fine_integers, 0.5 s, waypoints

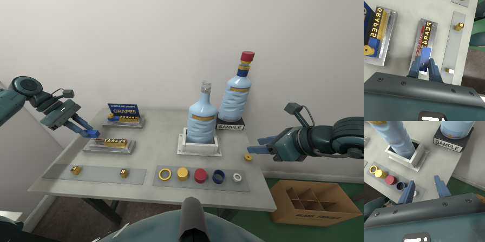R 402 -222 899, 50 40 -77, 62 -78 0, 50. L 460 407 869, 2 -50 -87, -100 -2 -1, 22. Base. Camera 113 6 1240, 76 5 -65, 6 -100 0
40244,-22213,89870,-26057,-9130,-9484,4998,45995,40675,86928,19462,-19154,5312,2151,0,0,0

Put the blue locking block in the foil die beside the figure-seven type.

40268,-22246,89859,-26061,-9128,-9479,4998,46096,40727,85659,19492,-19148,5276,1283,1,1,-1
